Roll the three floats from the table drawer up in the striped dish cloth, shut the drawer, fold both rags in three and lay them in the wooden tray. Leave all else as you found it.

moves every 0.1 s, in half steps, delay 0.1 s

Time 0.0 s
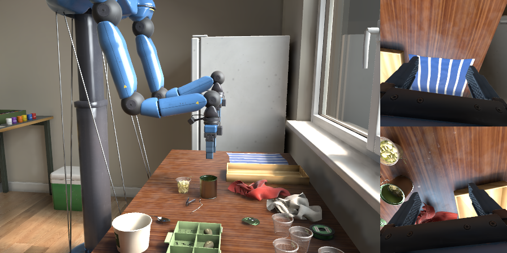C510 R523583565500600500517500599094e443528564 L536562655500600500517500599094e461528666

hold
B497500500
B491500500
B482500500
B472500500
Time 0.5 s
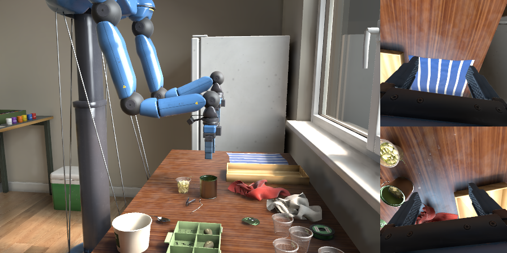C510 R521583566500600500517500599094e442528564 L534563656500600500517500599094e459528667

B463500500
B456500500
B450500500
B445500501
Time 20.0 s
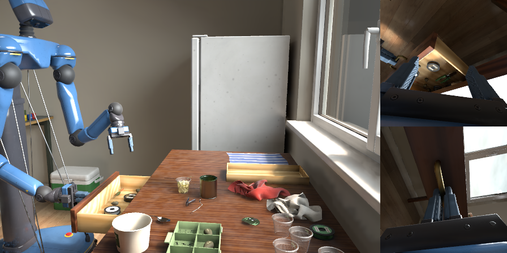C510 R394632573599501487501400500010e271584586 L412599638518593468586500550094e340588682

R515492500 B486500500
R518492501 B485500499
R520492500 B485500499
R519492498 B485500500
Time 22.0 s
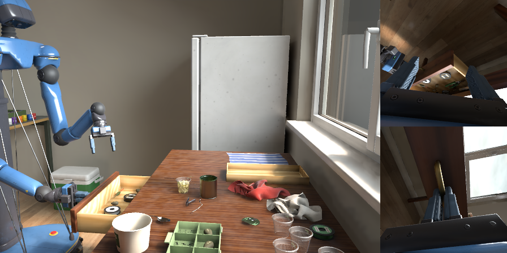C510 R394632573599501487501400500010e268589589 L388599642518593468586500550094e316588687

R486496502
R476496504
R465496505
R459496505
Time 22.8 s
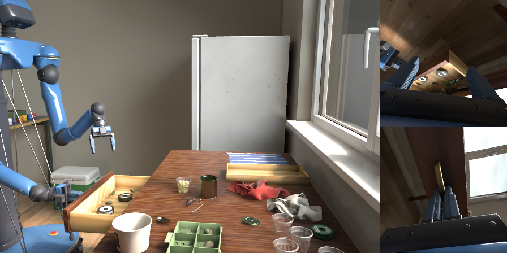C510 R385632574599502487502400500010e260588590 L388599642518593468586500550094e316588687

R459496507
R466496506
R473496503
R474496505
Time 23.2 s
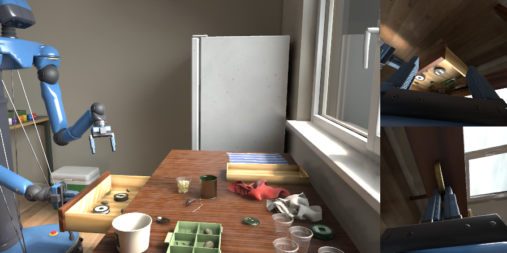C510 R382632574599502487502400500010e257587590 L388599642518593468586500550094e316588687

hold
hold
R482496504499500498524 L496496500
R488496503 L497496497500498500500
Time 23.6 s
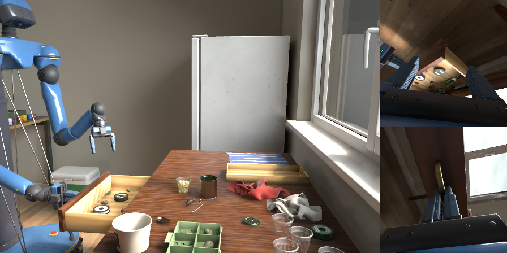C510 R382632574599502487502400500010e257587590 L388599641518593468586500550094e316588687

R482496504 L498498495500494500500
R469494505500498496525 L501498493500494500500
R459498505 L504498489500494500500
R462498504500500500505 L507500486500492500500
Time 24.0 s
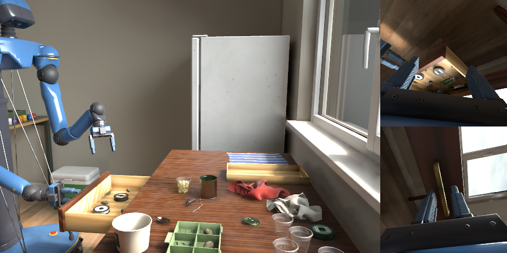C510 R377631575599500487500400500035e255586591 L388599640519593469585500553094e316588686

R469496503 L508502483501490502500
R477494502 L507502482501488502500
R487490499496502502500 L507500482500488500500
R495486498495502504500 L507500482500488500500
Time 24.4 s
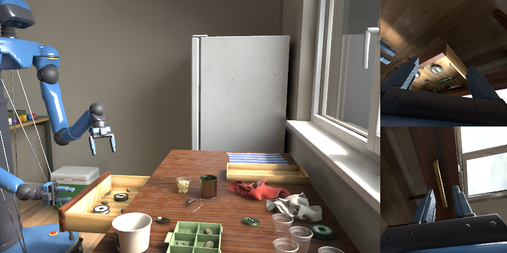C510 R371630575599500487501400500036e249584592 L390599636521593471580501560094e318588684

R499480498491500510500 L509500481501488502500
R503474497488500516503 L509500481501488502500
R505470496486500522500 L510500483501488502500
R503468497483498525500 L507502482500488500500
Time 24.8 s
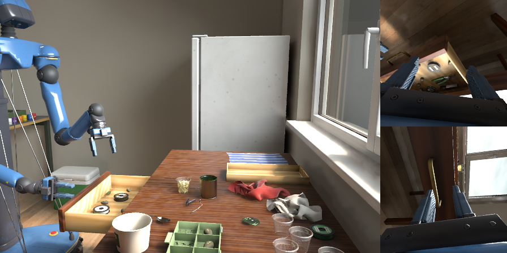C510 R372625575598511486513401509036e243582593 L392600632523594474573501568094e321587681

R503466497480498529500 L507500482500488500500
R504466494478496529500 L507500482501488502500
R504468494478494529500 L509500481501488502500
R502472495480492529500 L509502481501488502500
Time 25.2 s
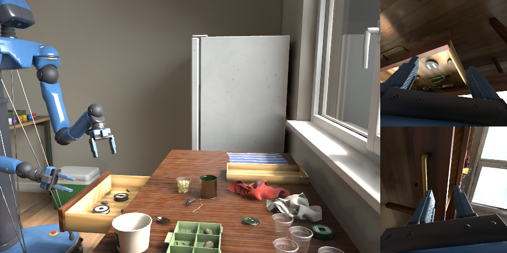C510 R372618574595528485531408524039e241581593 L394600628524594476567502574094e322586679

R504478494483492525500 L509500481500488500500
R506482493484494523500 L508500483500488500500
R505484491483494521500 L508502483501488502500
R509484490483492521500 L509502481501488502500
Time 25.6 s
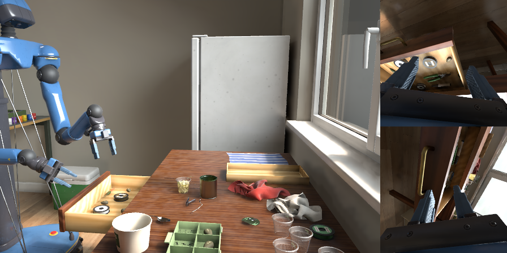C510 R373613572588545486547421539039e243582594 L396600623525594479559502581094e325585676

R512484488484492523500 L509500481500488500500
R513484485485492520500 L507500482500488500500
R513486485485492520500 L507500482499488503500
R515486485485492520500 L508500483499488503500
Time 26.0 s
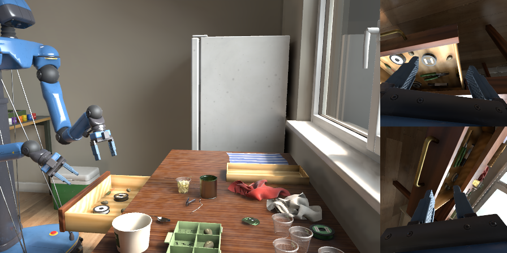C510 R376610569581557485556435552039e251585593 L398601619526595482551502586094e327583672

R516486482485490520500 L508502483500490500500
R516488482486490522500 L506500484500492500500
R518488481487490521500 L504500489501494502500
R520490480487488519500 L505500491501494502500
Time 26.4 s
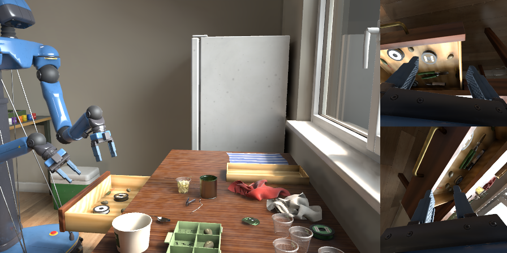C510 R379607565573566484560449562039e259587592 L399601616527595483545503589094e328582670

R520494480487488519500 L504500494500494500500
R518494481489488520500 L502500495
R518496481489486520500
R518498481489486520500
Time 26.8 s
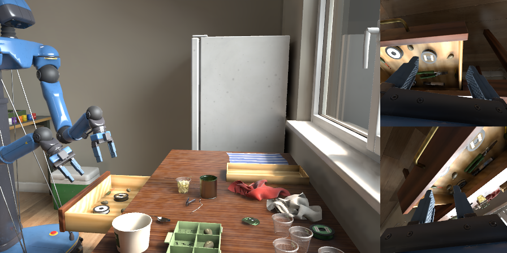C510 R383606561564575484560464572039e272590590 L400601615527595485542503591094e329582669

R518502481491486519500
R518502481490486517500
R517502479490484517500
R517500479493484518500
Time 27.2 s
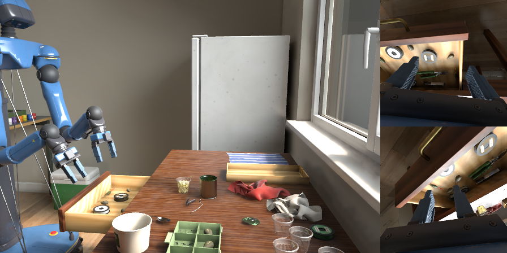C510 R388606557554583484555479580039e284590586 L400601615527595485542503590094e329582669

R517500479493484518500
R517502479493484518500
R519502479493484518500
R521502478495482518500
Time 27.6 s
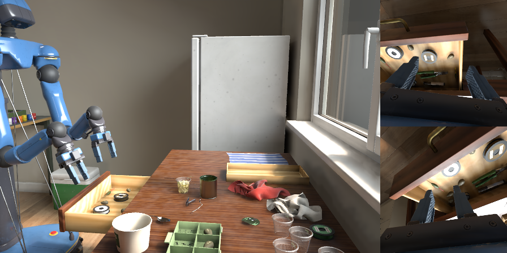C510 R391607552544589486547491588039e295589583 L400601615527595485542503590094e329582669

R520502476497482517500
R518502477497482517503
R518504477497482517500
R520504476497482517500
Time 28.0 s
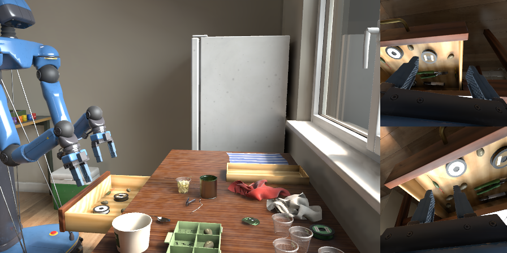C510 R396608546532594489533500594039e309585577 L400601615527595485542503590094e329582669

R522502475498480516500
R520502476498480516500
R519504479499484513500
R517504479499486512500
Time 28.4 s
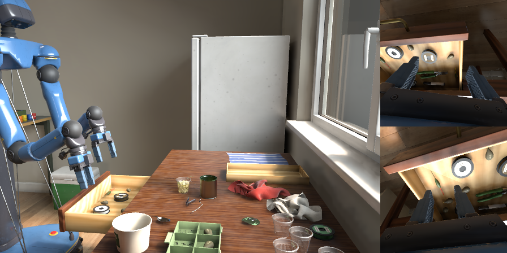C510 R400609541523597492520504598042e317582573 L400601615527595485542503590094e329582669

R516502482500486511500
R513502485500488509500
R510502487501490506500
R509502490501490506500
